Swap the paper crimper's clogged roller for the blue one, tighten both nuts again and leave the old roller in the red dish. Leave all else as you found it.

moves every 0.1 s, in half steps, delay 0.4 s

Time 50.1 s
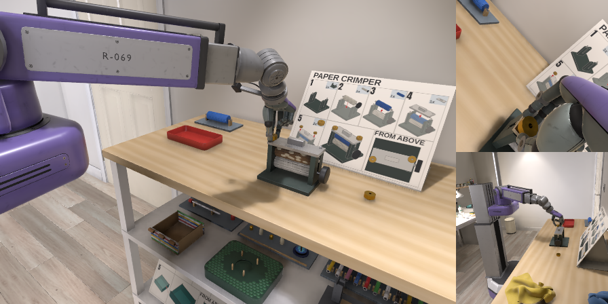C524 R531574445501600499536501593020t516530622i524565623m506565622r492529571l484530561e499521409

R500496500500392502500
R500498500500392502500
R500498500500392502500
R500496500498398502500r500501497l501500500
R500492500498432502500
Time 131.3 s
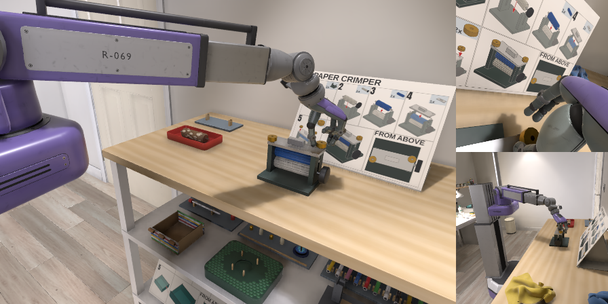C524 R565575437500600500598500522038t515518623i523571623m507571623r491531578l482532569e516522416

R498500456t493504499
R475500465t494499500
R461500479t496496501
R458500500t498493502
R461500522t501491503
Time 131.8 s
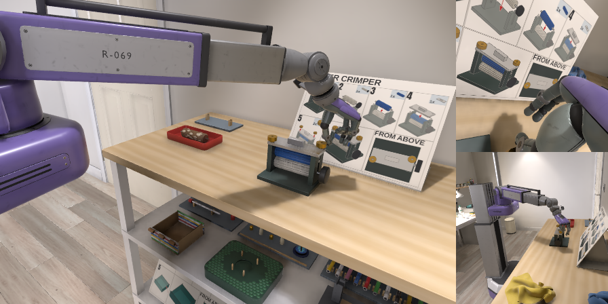C524 R573574434500600500598500521026t517530620i523571623m507571623r491531578l482532570e524521416

R479500537t504492502
R496500547t508494502
R524500545t510500501
R545498532t509505500
R553498503t504506499
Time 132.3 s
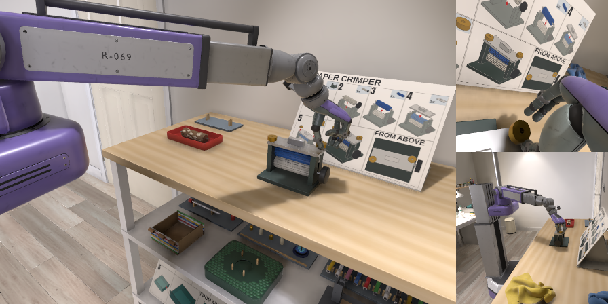C524 R565575433500600500598500522032t507524622i523571623m507571623r491531578l482532570e516522413

R547498471t500504499
R521498449t498502499
R496498442
R469498452t498501500
R455498470
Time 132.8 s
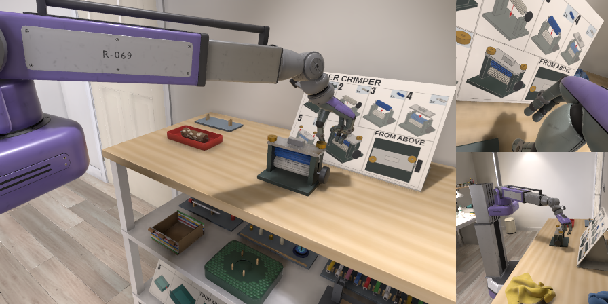C524 R573575439500600500598500522034t518522623i523571623m507571623r491531578l482532570e523522420

R446500503
R444502530
R460500532
Rt501500500
hold
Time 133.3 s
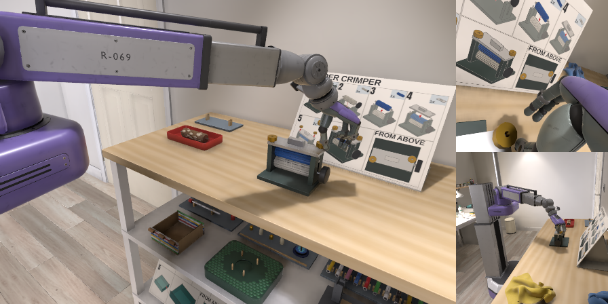C524 R569575429500600500598500522032t515524622i523571623m507571623r491531578l482532570e520522410

hold
hold
R504498499
R509496505
R515496518
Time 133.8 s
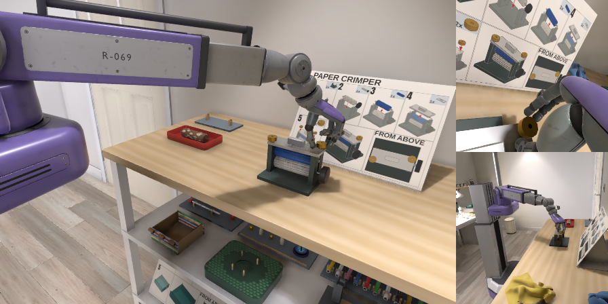C524 R563575433500600500598500522032t515524622i523571623m507571623r491531578l482532570e513522413

R520498532
R530498528
R541500517t502507499
R546500496t500510498
R541500476t497511498
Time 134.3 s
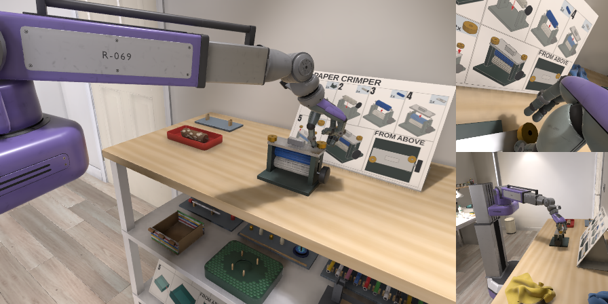C524 R565575435500600500598500522037t514520623i523571623m507571623r491531578l482532570e515522415

R522498455t495509498
R501498445t494503499
R478498455t497499500
R460498473t500496501
R446500505
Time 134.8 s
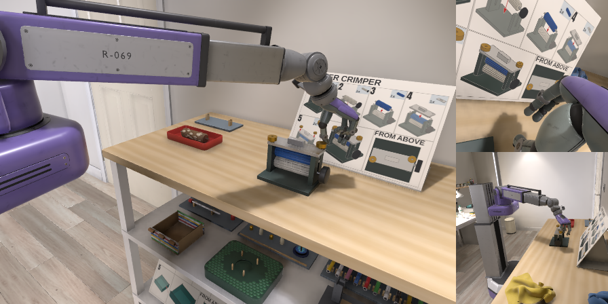C524 R574575436500600500598500521029t518528621i523571623m507571623r491531578l482532570e524522417

R444502530t501497501
R462502529
R484500514
hold
hold
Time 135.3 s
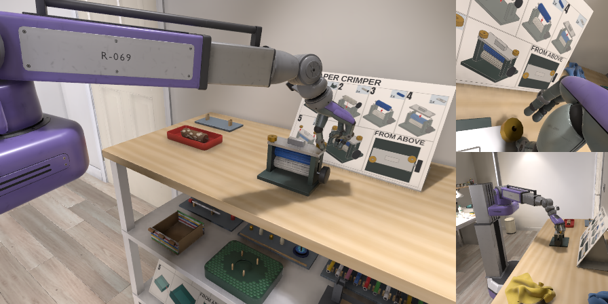C524 R566575430500600500598499522031t514525622i523571623m507571623r491531578l482532570e518522410

R500498498500488500500
R500498500500472500500
R498498500500444500500
R498498498500420500500
R499498496500406500500
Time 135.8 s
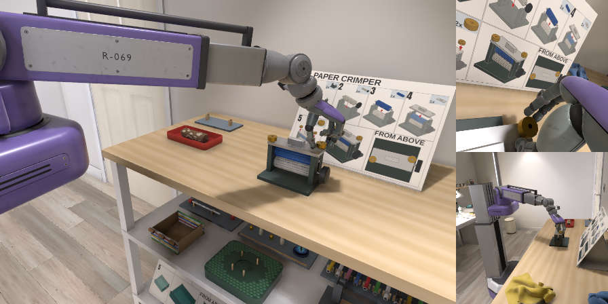C524 R563575433500600500598500522032t515524622i523571623m507571623r491531578l482532570e513522413

R502498498500400500500
R502498500502398502500
R500498500502398502500
R500496500502400502500
R500496498502406502500
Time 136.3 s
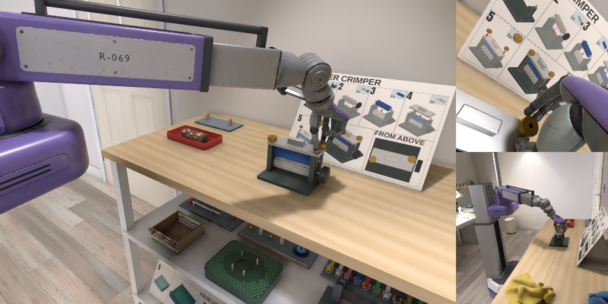C524 R562575433500600499569501572032t515524622i523571623m506571623r491531578l482532570e520522404

R500498498500438502500
R500498500500472502500
R498498500
hold
hold
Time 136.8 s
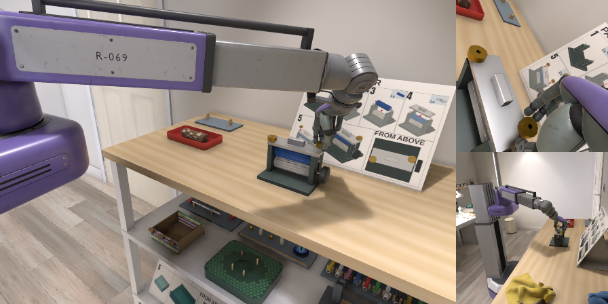C524 R563575433501600500494500600032t515524622i523571623m506571623r491531578l482532570e541522399

Rt500504500i500495500m500497500
Rt500505500i500494500m500496500
R498500498500502500500t500505500i500493500m500496500
Rt500504500m500496500
R498498500500504500500t500499500i500498500m500496500
R500498500500512500500t500502499i500497499m499500500
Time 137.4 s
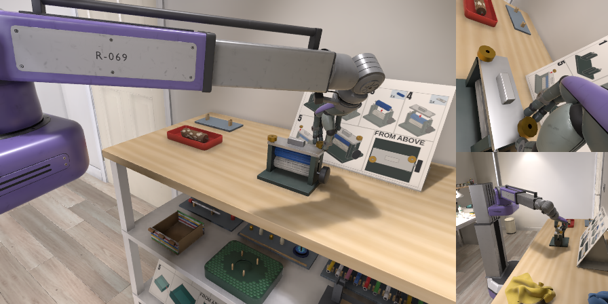C524 R563575433500600500488500599028t515526622i523568623m506570623r491531578l482532570e545522400

R500498500500548500500t501511497i499493499m500497499r500500498l501500499
R498500498500586500500t502520493i499489497m500493497r500499496l501499496
R498498498500608500500t503520493i498488498m500492497
R498498500500612498500t504521492i498487497m499491496r500499496l502499496
R498498500500614498500t505521492m499490496r500499496l502500496
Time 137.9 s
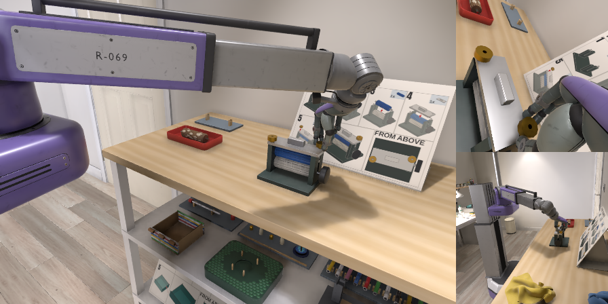C524 R563575433500600500495500600023t514528622i524565623m506566623r491531578l482532570e544522400

R498498500500614498500r500499496l501500496
R498498500498614498500i497487497r500499496l501499496
R498498500498614498500r500499496l500499496
R500498500498614498500r500499496l500500497
R500498500498614498500r500499496
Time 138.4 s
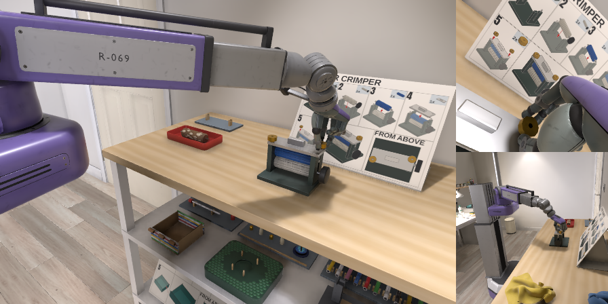C524 R562575433499600500577501564019t514530621i525564623m506565622r492530573l484531563e523522403

R500498500496616499500m500491497r500500496l500501498
R500498500496616499500
R500498500496618499500
R500498498498616500500m500492497r500500497
R500498498498616502500
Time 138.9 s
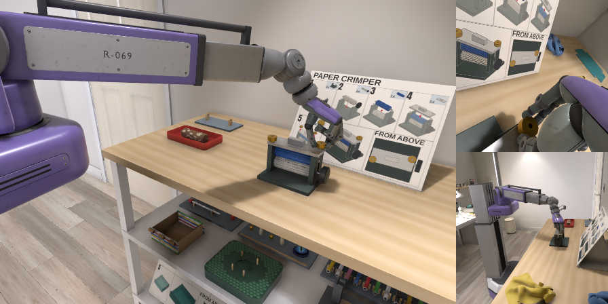C524 R563575433499600501596501473019t514530622i524564623m505564622r492528567l483531558e513522422

R500498498498614502500
R498498500496616503500
R498498498498608502500
R498498498499572504500t508522492
hold
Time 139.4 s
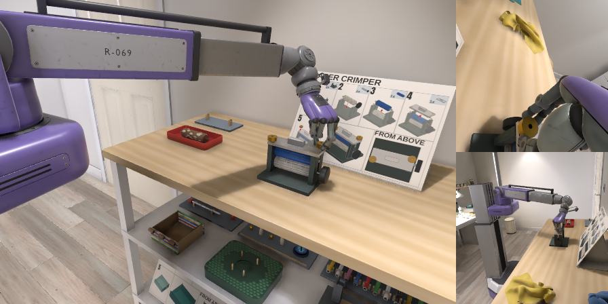C524 R563575433501600501530501405019t513530622i524563623m506564622r492528565l483531556e527522443

hold
R496498501500502500500t511522492m500490496
hold
hold
Rt512522492m499491496
